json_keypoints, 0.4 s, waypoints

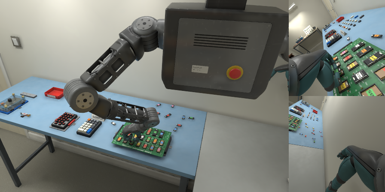R 352 -381 308, 1 0 -100, 64 77 0, 96, tips 15 -12 123, 21 106 124, 4 106 125, -13 107 122. L 54 321 33, 0 0 -100, -12 -99 0, 4, tips 17 -33 106, 19 -59 108, 7 -44 67, -10 -41 60. Base. Camera -721 81 803, 83 19 -52, 23 -97 1
{"right": {"points": [351.3, -380.8, 427.5, 315.1, -425.8, 307.4, 389.8, -337.0, 307.7], "thumb": [14.9, -12.0, 123.1], "index": [21.1, 105.6, 124.2], "middle": [4.0, 106.3, 125.3], "ring": [-12.5, 106.7, 121.6]}, "left": {"points": [54.1, 320.9, 153.4, 52.2, 309.6, 33.3, 55.0, 333.3, 33.4], "thumb": [17.3, -32.6, 106.4], "index": [18.6, -59.4, 108.4], "middle": [6.5, -43.6, 66.6], "ring": [-9.7, -41.4, 59.7]}, "base": [0.0, 0.0, 0.000]}

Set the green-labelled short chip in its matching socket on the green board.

{"right": {"points": [351.3, -381.0, 427.6, 315.2, -426.0, 307.5, 389.8, -337.2, 307.8]}, "left": {"points": [53.2, 320.3, 140.9, 51.8, 310.5, 20.9, 53.7, 331.1, 21.0], "thumb": [18.3, -34.6, 105.4], "index": [18.6, -55.4, 105.4], "middle": [6.5, -43.6, 66.5], "ring": [-9.7, -41.4, 59.6]}}
